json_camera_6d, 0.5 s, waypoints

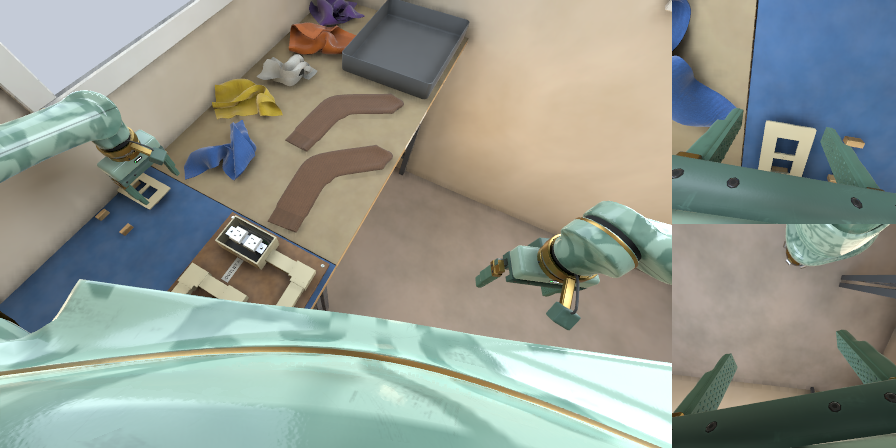R 330 113 537, 0 46 89, -99 -12 6, 110. L -420 -93 687, 0 45 89, -52 76 -38, 86. Base. Camera 645, 0 -45 -89
{"right": {"position": [0.330, 0.113, 0.537], "rotation": [-0.137, 0.881, -0.452, -0.991, -0.123, 0.061], "gripper": 0.110}, "left": {"position": [-0.420, -0.093, 0.687], "rotation": [0.854, 0.463, -0.237, -0.520, 0.763, -0.384], "gripper": 0.086}, "base": [0.000, 0.000, 0.000]}

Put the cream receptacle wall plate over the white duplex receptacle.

{"right": {"position": [0.330, 0.113, 0.537], "rotation": [-0.137, 0.881, -0.452, -0.991, -0.123, 0.061], "gripper": 0.110}, "left": {"position": [-0.476, -0.096, 0.714], "rotation": [0.869, 0.445, -0.217, -0.495, 0.773, -0.398], "gripper": 0.086}, "base": [0.000, 0.000, 0.000]}
